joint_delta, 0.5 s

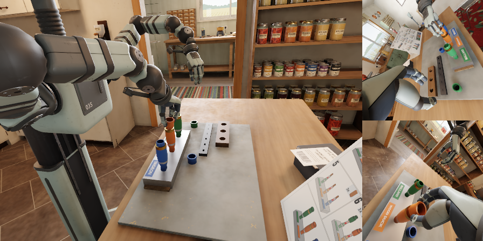R joints 122 34 69 122 36 -12 -62, 390 1 160, -8 4 -100, 31 95 2, 27, tips 13 20 104, 20 59 105, 5 59 105, -8 36 47. L joints 168 60 21 114 40 -35 -87, 435 277 218, 0 1 -100, -56 83 0, 39, tips 12 -13 105, 20 -65 106, 5 -65 105, -9 -34 55. Torso joints 727. Base. Camera 582 -566 460, -23 86 -45, 97 22 -8

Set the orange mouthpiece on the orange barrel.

R512484507545527587497485t500509498i499496499m501495499r500500500 L496500500499498502500499t500500500i500501500m500500500r500500499 T501 B500500500
